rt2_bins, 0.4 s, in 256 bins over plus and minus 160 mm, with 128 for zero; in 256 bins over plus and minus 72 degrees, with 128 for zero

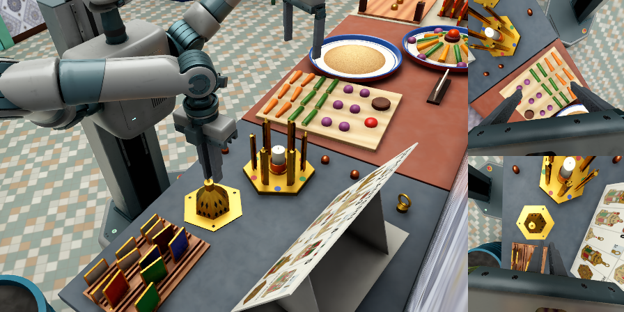R 585 -161 168, 1 0 -100, 99 12 1, 14. L 482 340 242, 0 0 -100, -94 34 0, 128. Base. Camera 1076 -572 794, -53 52 -67, 75 66 -8

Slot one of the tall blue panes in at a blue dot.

0 126 59 103 128 128 133 226 128 128 128 128 128 128 0 128 128 128
